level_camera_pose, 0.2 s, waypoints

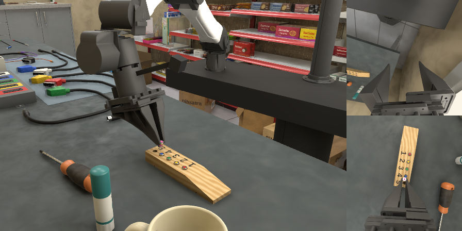R -27 265 532, 24 94 -24, -70 -1 -72, 8. L 429 121 472, -7 100 -5, 89 4 -46, 75. Camera 317, 0 38 92, 100 0 0
R493566383524594476430499428008 L607530368493600495589504454075

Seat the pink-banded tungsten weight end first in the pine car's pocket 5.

R493567383524594476430499428005
